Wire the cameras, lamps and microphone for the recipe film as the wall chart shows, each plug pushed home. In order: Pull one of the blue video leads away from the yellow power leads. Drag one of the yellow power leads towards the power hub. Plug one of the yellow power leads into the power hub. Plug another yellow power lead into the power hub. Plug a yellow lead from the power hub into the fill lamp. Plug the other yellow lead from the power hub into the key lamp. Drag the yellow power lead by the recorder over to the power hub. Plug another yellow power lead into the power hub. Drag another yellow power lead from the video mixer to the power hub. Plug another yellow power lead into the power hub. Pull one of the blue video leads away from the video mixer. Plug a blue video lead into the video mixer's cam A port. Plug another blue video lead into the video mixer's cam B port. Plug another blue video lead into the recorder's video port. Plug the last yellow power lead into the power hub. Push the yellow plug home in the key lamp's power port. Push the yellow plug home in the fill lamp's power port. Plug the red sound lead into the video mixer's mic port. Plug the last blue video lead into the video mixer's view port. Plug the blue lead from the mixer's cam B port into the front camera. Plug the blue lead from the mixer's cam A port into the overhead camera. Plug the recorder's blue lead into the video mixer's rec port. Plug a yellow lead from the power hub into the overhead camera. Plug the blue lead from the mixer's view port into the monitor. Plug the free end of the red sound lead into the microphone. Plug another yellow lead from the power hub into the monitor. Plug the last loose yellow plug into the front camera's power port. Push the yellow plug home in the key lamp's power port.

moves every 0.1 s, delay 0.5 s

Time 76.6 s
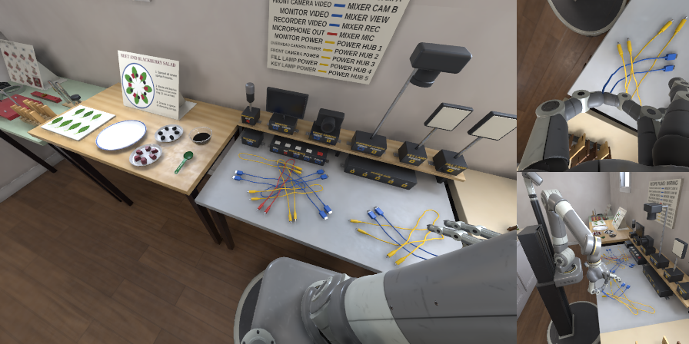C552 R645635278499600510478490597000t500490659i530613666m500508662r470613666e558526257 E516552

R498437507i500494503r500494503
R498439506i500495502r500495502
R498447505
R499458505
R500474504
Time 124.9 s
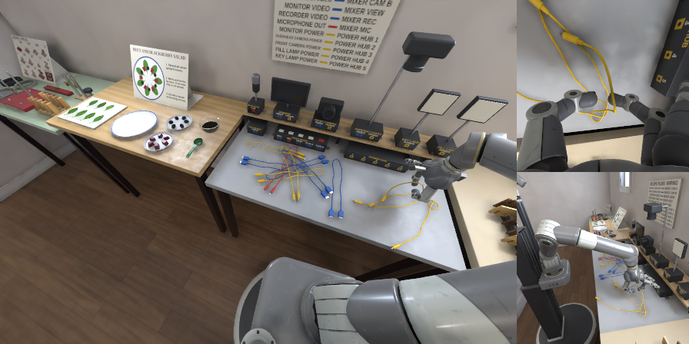C552 R662659356506598516535483592016t500479658i530625657m500518660r470624657e618556261 E516552

R500507500t500484501m500517501
R500511500e505506500
R500512500t500489501e506507500
R500510500
R500507500
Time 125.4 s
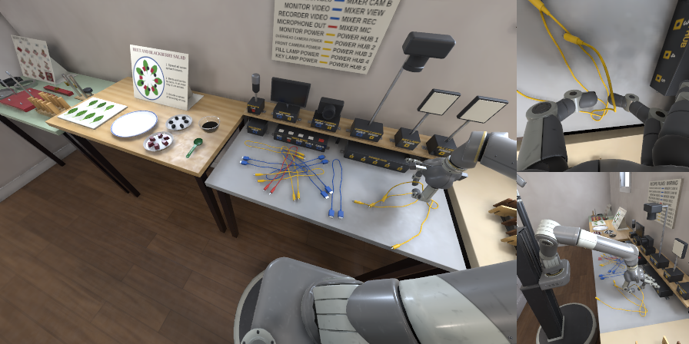C552 R663659356506598516535483592016t500479658i530625657m500519660r470624657e618556261 E516552

R500504500
hold
hold
hold
R500500501503500499500
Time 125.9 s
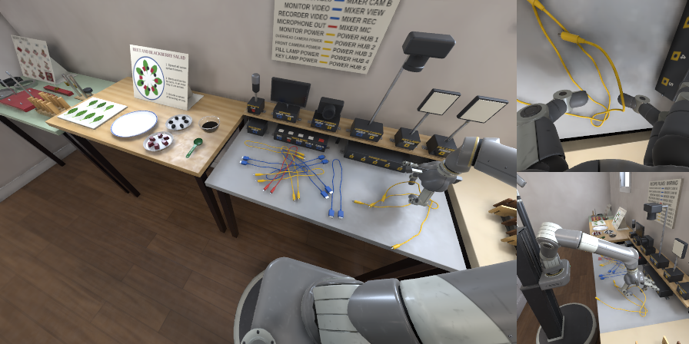C552 R663665356506599516535483592049t500463659i530625657m500535661r470624657e620559262 E516552

R501501502507500497500
R502501504514500495500
R503501507521500492500e499498466
R503501507523500491500e501501465
R503500508522500492500e499501473
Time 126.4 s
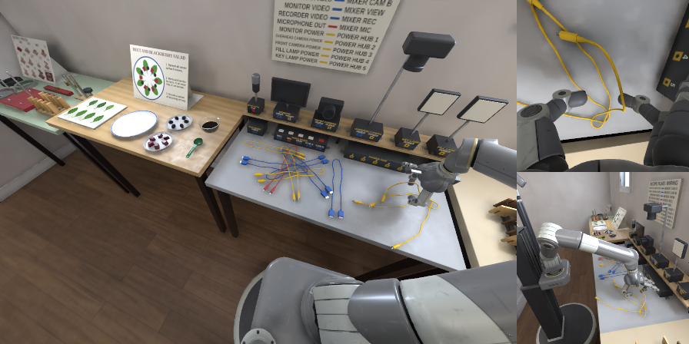C552 R663665356506598517535482592049t500463659i530625657m500535661r470624657e620559262 E516552

R503500509520500493500
R502501508517500494500
R501500506514499495500
R500501506513499496500
R502500505512500496500
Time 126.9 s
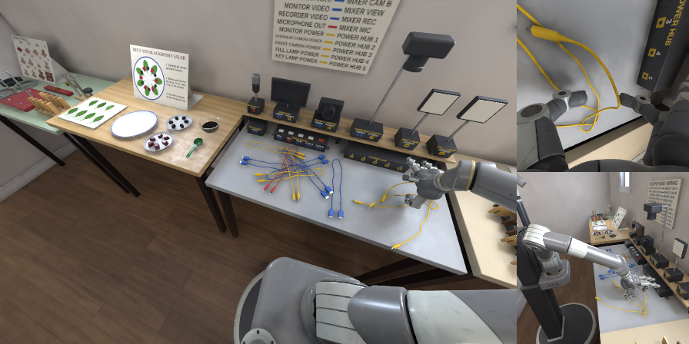C552 R664666360518587546531450581049t500463659i530625657m500535661r470624657e620558249 E516552

R502499504509500496500
R502498502506500497500
hold
hold
hold
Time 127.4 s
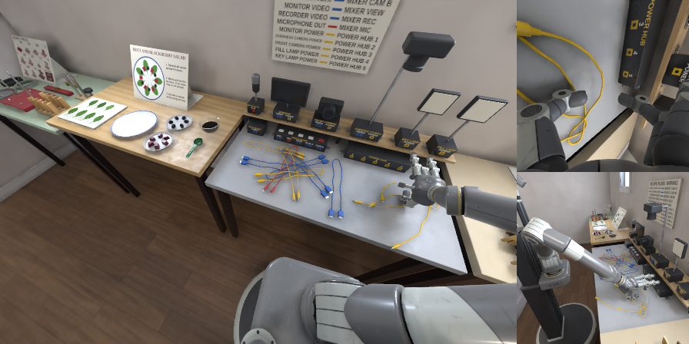C552 R666666365526566570524425562049t500463659i530625657m500535661r470624657e613551255 E516552

hold
R500497501496500502500t500505499m500495499
R499496501491500503500
R501493500490500503500e518518467
R502491501490500503500m500494499e523524465
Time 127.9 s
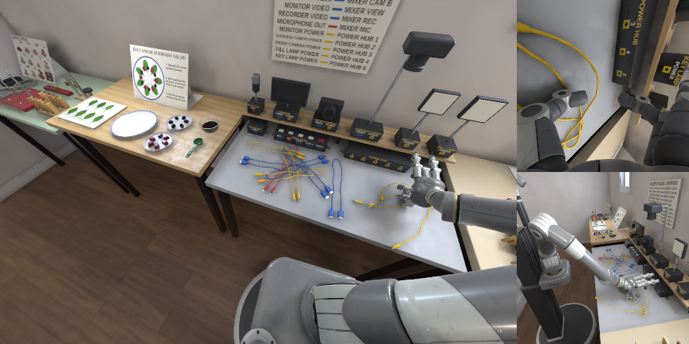C552 R666665365528562574522421558049t500463659i530625657m500535661r470624657e612550258 E516552

R502490500490500504500t500503500m500498500
R501490501489501504500t500508497i500497503m500490496r500497503
R501488502485500506500t500505500i500499500m500497500r500501500e501500514
R500486502480500508500t500507497i500497503m500488495r500497503e495493531
R498488503483500507500t500500501i500501499m500502502r500501499e494492531
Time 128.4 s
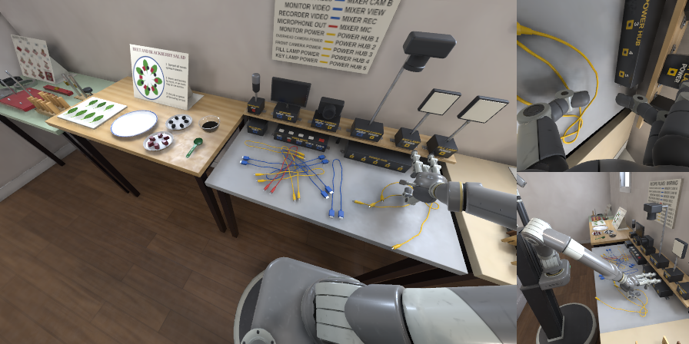C552 R666663366525571566525430567041t500467658i530625657m500531660r470624657e615553250 E516552

R498493503t500502499i500502498m500494498r500498502e496495517
Rt500498502i500504496m500505503r500502498
Rt500499501
Ri500505496
Ri500503497r500503497e496496504
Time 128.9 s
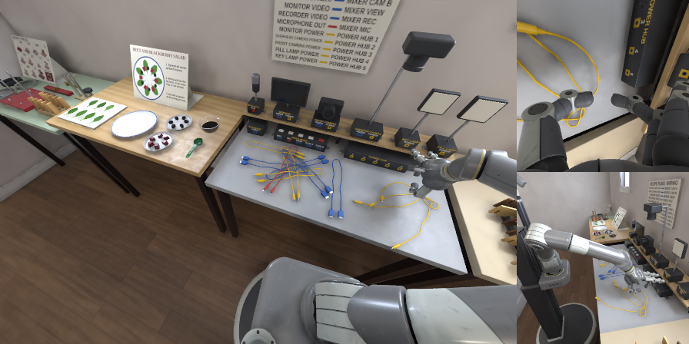C552 R666657366515590541532456584023t500474656i530621660m500520657r470623659e619556254 E516552

Ri500504496e490490510
Ri500501499e486487514
Re485487515
Rr500504496e485488515
Re485489515
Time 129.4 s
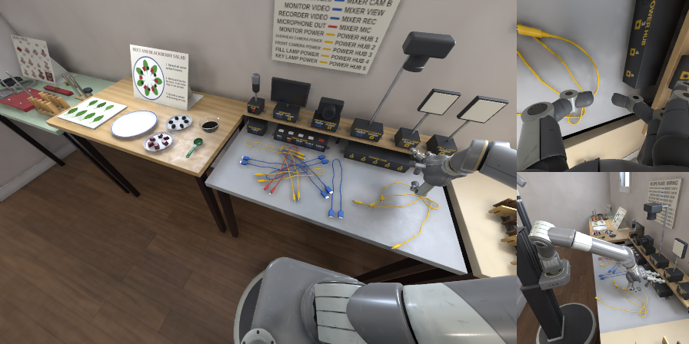C552 R666656366515591540532458585028t500473658i530623659m500525660r470621660e618556255 E516552

Re486490515
Rr500503497e486491515
Re487492515
Re487493515
Rr500503497e487494515
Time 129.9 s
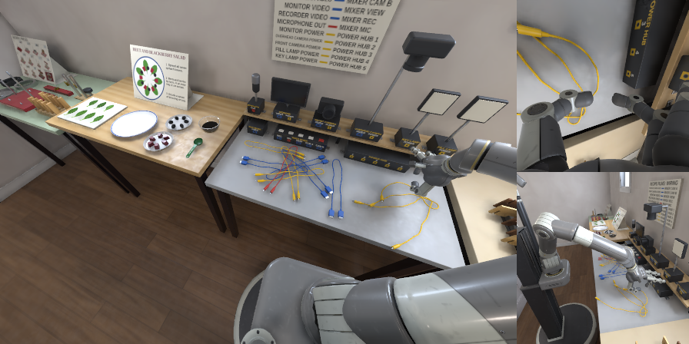C552 R666656366515591540532458585029t500472658i530625657m500525660r470622659e611550262 E516552

Re488495514
Re488496514
Rr500503497e488496514
Re488496514
Re491498511
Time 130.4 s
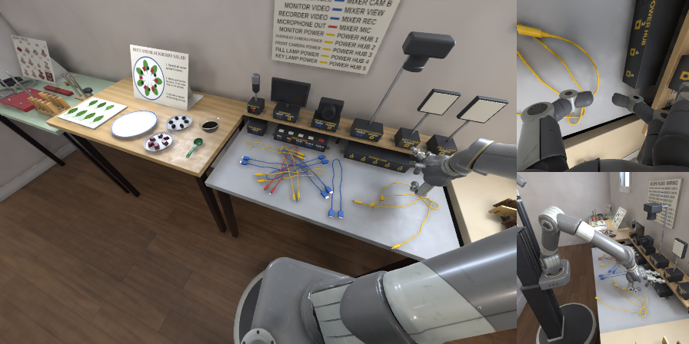C552 R666656366515591540532458585029t500472658i530625657m500525660r470621660e604545270 E516552

Rr500503497
hold
Rr500503497
Rr500503497
Rt500501500m500499500r500506494
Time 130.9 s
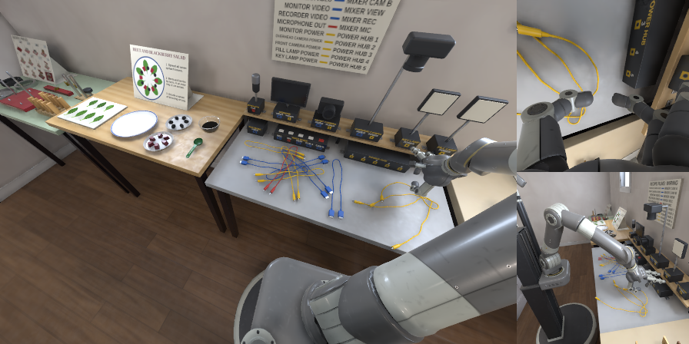C552 R666656366515591540532458585029t500472658i530625657m500525660r470620661e596542279 E516552

R500500499t500505500m500495500
R499500498499502500500
R496500494497507501500t500505500m500495500
R492499489494514503500t500504500m500495500
R489499481490523507500
R485499474485531511500t500503500
R483499468484538513500t500500499m500498499
